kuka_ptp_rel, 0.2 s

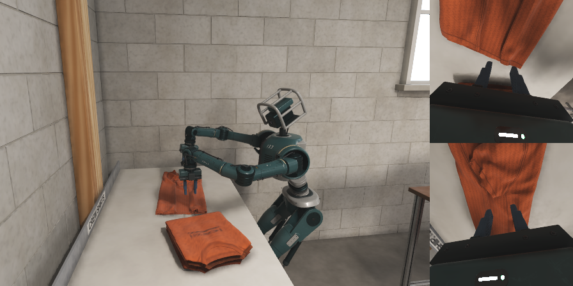R joints 97 33 -84 76 88 -95 123, 576 -193 953, 14 1 -99, -98 -16 -14, 39. L joints 86 26 -70 66 79 -105 -45, 580 183 916, 1 0 -100, -99 -12 0, 40. Torso joints 289. Base. Camera 664 1663 1527, -14 -96 -23, -99 14 0

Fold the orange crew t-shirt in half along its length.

R: PTP_REL {A1 0.02, A2 0.03, A3 0.01, A4 0.08, A5 0.00, A6 -0.01, A7 0.05}
L: PTP_REL {A1 0.00, A2 0.04, A3 0.01, A4 0.10, A5 0.01, A6 -0.01, A7 0.05}
SET_base({forward -0.9, left 9.3, turn_left -1.05})
